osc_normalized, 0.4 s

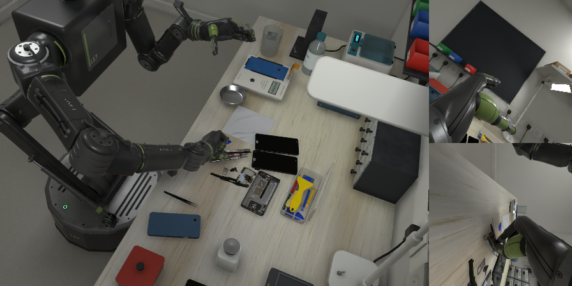R 532 -16 771, 60 40 -69, -53 85 3, 0, tips 14 40 124, 17 51 126, 6 44 68, -10 41 60, -21 40 55. L 462 131 1090, 67 -74 4, -66 -62 -42, 96, tips 15 12 123, 21 -106 124, 4 -106 125, -13 -107 122, -28 -104 102. Camera 715 -805 1783, -17 62 -77, 92 37 9

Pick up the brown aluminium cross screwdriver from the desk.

[-0.170, -0.111, 0.001, 0.000, 0.000, 0.000, 1.00, 0.000, 0.000, 0.000, 0.000, 0.000, 0.000, 0.000, 0.000, 0.000, 0.000, 0.000, 0.000, 0.000, 0.000, 0.000, -0.001, -0.003, 0.001, 0.000, 0.000, 0.000, -1.00, 0.000, 0.000, 0.000, 0.000, 0.000, 0.000, 0.000, 0.000, 0.000, 0.000, 0.000, 0.000, 0.000, 0.000, 0.000]
